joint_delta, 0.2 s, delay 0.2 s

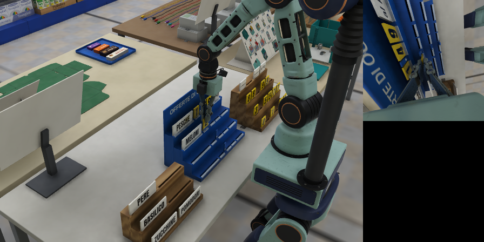R joints 16 16 10 127 -5 37 -91, 395 -42 174, 0 0 -100, -100 1 0, 4. Torso joints 400. Base. Camera -241 1077 1049, 46 -68 -57, -83 -56 1

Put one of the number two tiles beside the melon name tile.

R499511498495497494501496 B500500500
